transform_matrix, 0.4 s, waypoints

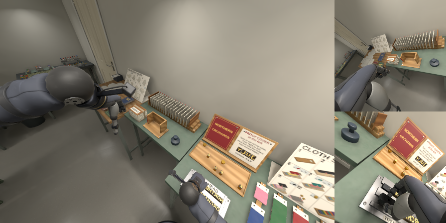R 330 -169 915, 0 0 -100, 66 -75 0, 6, tips 15 32 124, 16 61 126, 7 45 63, -10 42 56, -22 41 51. L 458 144 1320, 0 0 -100, -100 0 0, 96, tips 15 12 123, 21 -106 124, 4 -106 125, -13 -107 122, -28 -104 102. Base. Camera 135 -8 1617, 76 -7 -65, -10 -100 0
right matrix: 0.754 0.657 0.004 0.330 0.657 -0.754 0.003 -0.169 0.005 0.000 -1.000 0.915; gripper: 0.006; thumb: 0.015 0.032 0.124; index: 0.016 0.061 0.126; middle: 0.007 0.045 0.063; ring: -0.010 0.042 0.056; little: -0.022 0.041 0.051
left matrix: 0.000 -1.000 -0.001 0.458 -1.000 0.000 0.000 0.144 0.000 0.001 -1.000 1.320; gripper: 0.096; thumb: 0.015 0.012 0.123; index: 0.021 -0.106 0.124; middle: 0.004 -0.106 0.125; ring: -0.013 -0.107 0.122; little: -0.028 -0.104 0.102
base: 0.000 0.000 0.000

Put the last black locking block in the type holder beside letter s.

right matrix: 0.757 0.653 0.003 0.330 0.653 -0.757 0.000 -0.169 0.003 0.002 -1.000 0.907; gripper: 0.000; thumb: 0.017 0.045 0.120; index: 0.018 0.047 0.121; middle: 0.007 0.045 0.062; ring: -0.011 0.043 0.056; little: -0.021 0.041 0.051
left matrix: 0.000 -1.000 0.000 0.458 -1.000 0.000 0.000 0.144 0.000 0.000 -1.000 1.320
